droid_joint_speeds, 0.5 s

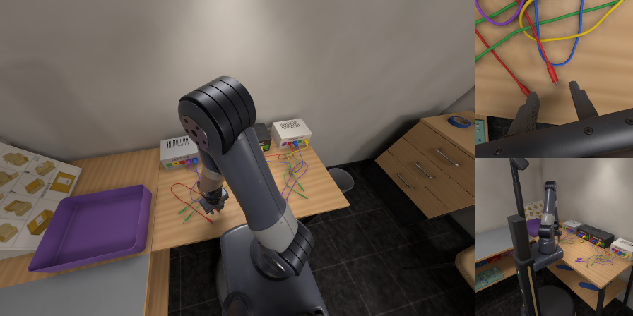R joints -39 39 122 0 20 -169, 281 178 60, -1 -1 -100, 46 -89 0, 45. Torso joints 552. Base. Head -12 53. Camera 14 139 770, 59 -12 -80, -20 -98 0

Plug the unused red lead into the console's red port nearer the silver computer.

[0.02, 0.14, -0.05, 0.00, -0.09, -0.03, 0.79, 0.000, 0.000, 0.000, 0.000, 0.00, 0.00]
